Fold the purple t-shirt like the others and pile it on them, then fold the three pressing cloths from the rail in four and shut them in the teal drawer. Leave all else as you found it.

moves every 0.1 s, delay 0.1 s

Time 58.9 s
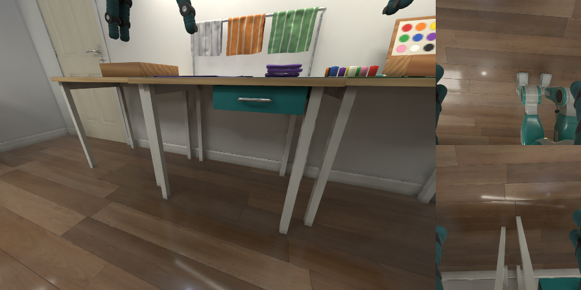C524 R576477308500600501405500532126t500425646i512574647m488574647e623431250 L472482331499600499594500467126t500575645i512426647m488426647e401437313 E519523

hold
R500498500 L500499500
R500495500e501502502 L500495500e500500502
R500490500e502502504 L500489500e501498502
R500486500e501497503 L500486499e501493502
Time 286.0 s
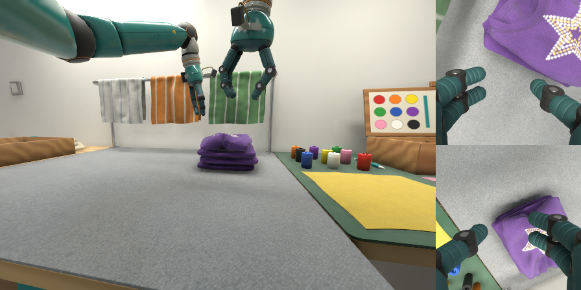C508 R515484342487599511414483547042t500470646i512529647m488529647e555447272 L485491393517597515527510404046t500532646i512469647m488469646e424458335 E534508

hold
R499500500501499499500t500498500i500503500m500502500 L501500500499496500500t500503500i500498500m500498500
R498501501503498498500t500490500i500511500m500511500 L502500501499492500500t500510500i500490500m500490500
R497501502504497497500t500486500i500514500m500514500 L504501501500489499500t500510500
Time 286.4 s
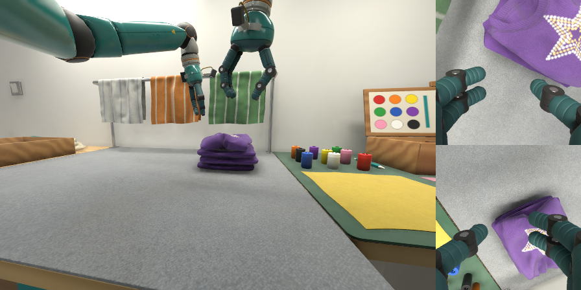C508 R514484342488599512413484546044t500469646i512530647m488530647e556447272 L485491393516598515530509405048t500533646i512468647m488468646e425458336 E534508

R497502503504497497500 L505501501500489499500
R496502503505496497500t500494500 L505501501500488499500i500497500
R497503504505496497500 L506502501499487499500
R497504505505496497500 L508503501499486499500
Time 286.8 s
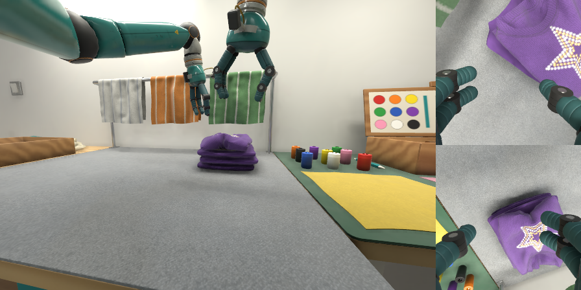C508 R513484344492598518410485541069t500456646i512542647m488542647e556447272 L487492393515597518547509412065t500542646i512459647m488459646e426458336 E534508

R496506507506495497500 L510503502500485499500e507499502
R495507508506495497500 L512504502500484499500e510497503
R495508509506495497500 L513504501499483499500
R495509511507495496500 L515505501499483499500
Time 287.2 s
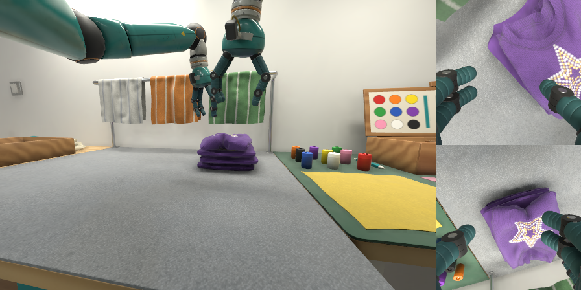C508 R511487347495596526407486533069t500456646i512542647m488543647e556448272 L492493394511597520566507425065t500542646i512459647m488459646e431458338 E534508

R495510512507495496500 L515506502500483499500
R495512512507495496500 L516508502500483499500
R495512513507495496500e496502501 L516508502500483499500
R495512513507495497500e496502502 L517508502499483499500
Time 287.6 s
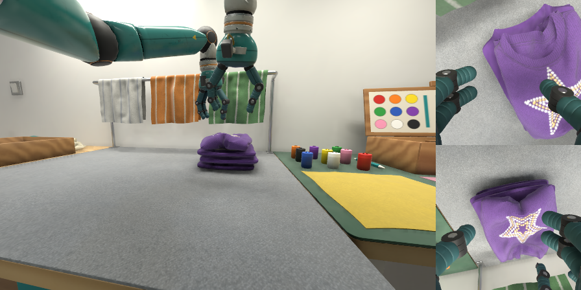C508 R509492352498594535404489524069t500456646i512542647m488543647e554450273 L498496395507597522583506444065t500542646i512459647m488459646e437459339 E534508

R495512513506496497500e496507501 L516508502499484499500
R496513512505496497500 L515508501500486499500
R496512511505496497500 L514508501500487499500
R496515511505497497500 L514512502500488499500
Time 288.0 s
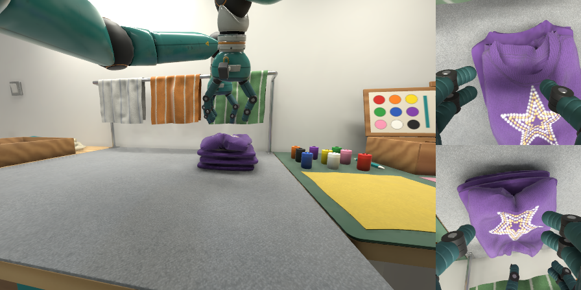C508 R507497358500590543402492517069t500456646i512542647m488543647e552454274 L505500396504597522594504465065t500542646i512459647m488459646e445461341 E534508

R496517512505498498500 L515515502500489499500
R497519513505499498500 L515517501500489499500
R497518512504499498500 L514515501500491499500
R498511507502499499500 L509509501500495499500
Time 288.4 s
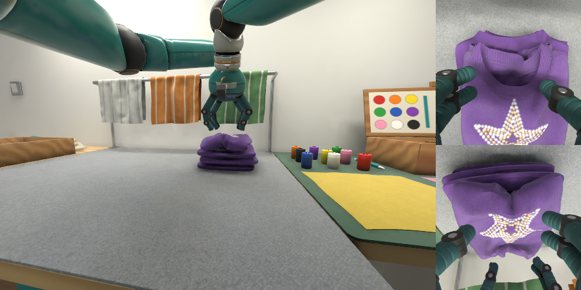C508 R506505363502587549401494514069t500456646i512542647m488543647e549459275 L511506396501597522598503481065t500542646i512459647m488459646e451464342 E534508

hold
hold
hold
hold
hold
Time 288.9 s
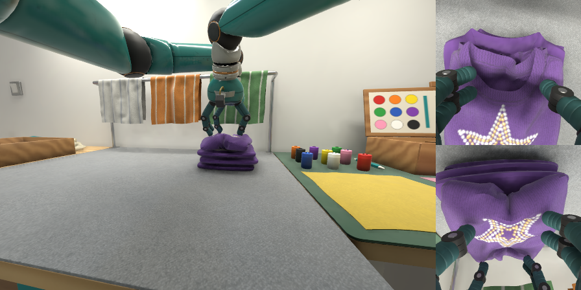C508 R506506365502587550401495513069t500456646i512542647m488543647e548459275 L513508396501597522599502484065t500542646i512459647m488459646e452464342 E534508

R500503500 L499503500
R500507500 L499506501
R500510500 L499509501
R500510500 L499510501
R500510500 L498510501
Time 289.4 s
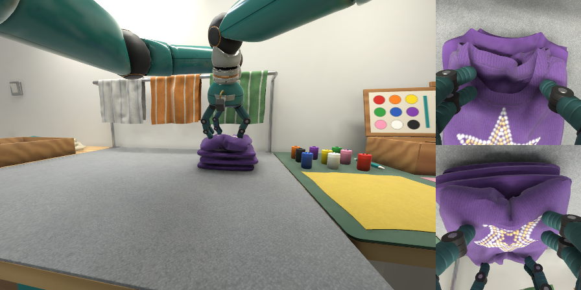C508 R506509365502587550401495513069t500456646i512542647m488543647e549461275 L512510397501597522599502484065t500542646i512459647m488459646e451465342 E534508

R500511499 L498510502
R500510499 L499508502
R500508500 L499507501
hold
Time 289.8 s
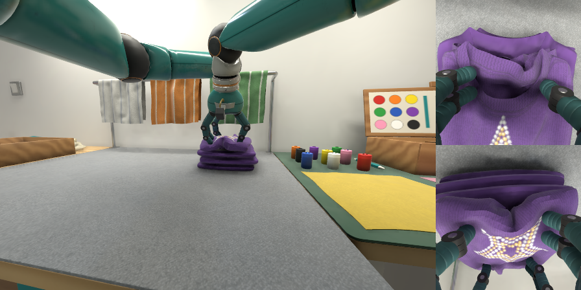C508 R506513364502587550401495513069t500456646i512542647m488543647e550463275 L512514397501597522599502484066t500542646i512459647m488459646e450467342 E534508

hold
L500501501
Ri500501500 Lm500500501
R500502500t500499500 L500501500
Ri500502500 L500502500
R500503500
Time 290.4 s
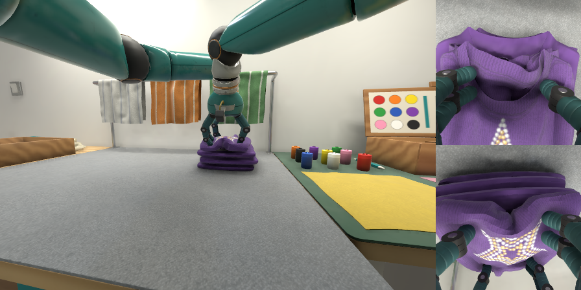C508 R506514364502587550401494513069t500456646i512542647m488543647e550464275 L511515397501597522599502484065t500542646i512459647m488459647e450467342 E534508

L500502501
hold
Ri500502500
Lm500499500
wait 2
R500503501 L500502500
R500504501 L500503500
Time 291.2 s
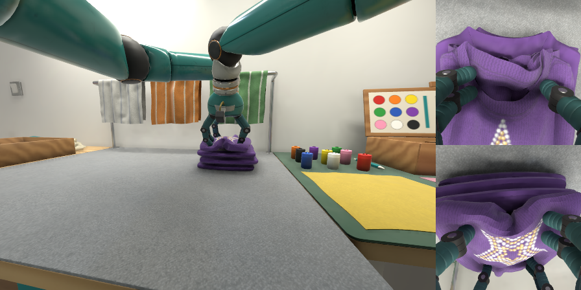C508 R506514364502586550401494513070t500456646i512543646m488543647e550464275 L511515397501597522599502484065t500542646i512459647m488459647e450467342 E534508

Ri500501500
Lm500499499
hold
Rt500500499
R500503500 L500502501m500499500
L500503501
hold
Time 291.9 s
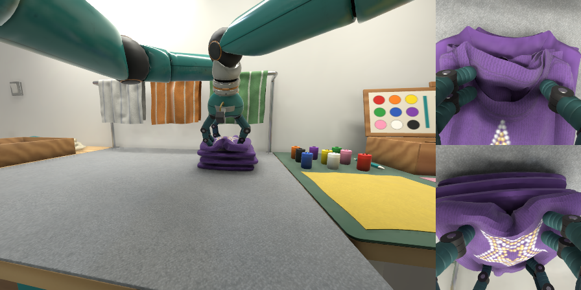C508 R506515364502586550401494513070t500456645i512543646m488543647e550464275 L512516397501597522599502484066t500542646i512459647m488459646e450468342 E534508

Rt500500501 L500503500m500500501
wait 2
Lt500501499
Ri500501501
Rt500499500
Ri500502501m500501500 Lt500501500i500499500m500499501
Rt500489500i500511500m500509500 Lt500511500i500491500m500489501
Rt500479499i500522499m500517500 L500503501t500518500i500486500m500482500
Rt500477499i500524499 Lt500519500m500480500
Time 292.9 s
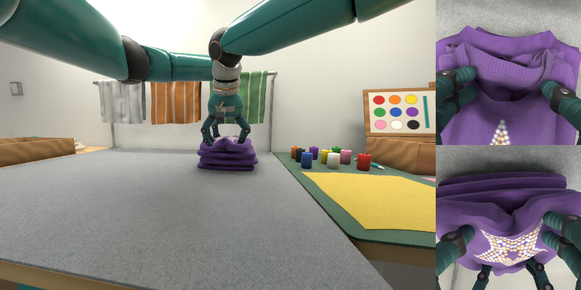C508 R506515364502586550401494513077t500452646i512546647m488547647e550464276 L512516397501597522599503484074t500547645i512455647m488456647e450468342 E534508

Rt500480498i500522498 Lt500515499m500482499
Rt500487497i500516497 Lm500487498
Lt500504499
Rt500503500i500506498 Lt500500499
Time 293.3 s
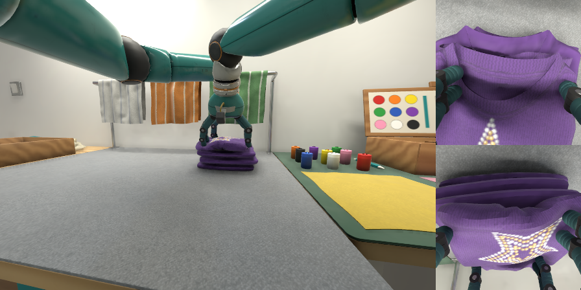C508 R506515364502587550401494513117t500430644i512568646m488559647e550464275 L512516397501597522599503484104t500564644i512445647m488440647e450468342 E534508

Rt500508502i500501500 L499501501t500498500m500497499
Rt500511503i500498501m500499500 Lt500490502i500503501m500502501
Rt500517503i500488504m500492501 Lt500482502i500509501m500509502
Rt500525502i500479505m500484502 L499501501t500474501i500515500m500517502
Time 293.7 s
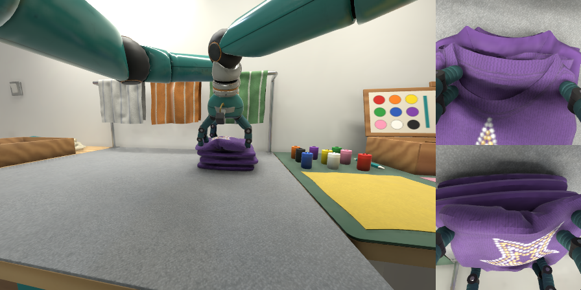C508 R506515364502587550401494513110t500437645i512570645m488559647e550464275 L512516397501597522599503484098t500559645i512446647m488440646e450468342 E534508

Rt500533499i500471504m500476501 L500501502t500471498i500520499m500522501
Lt500481498i500514499m500518501
Rt500512498i500484500m500490499 L502501501t500493499i500506500m500511500
Rt500500499i500492498m500498498 Lt500502500i500501500m500506499
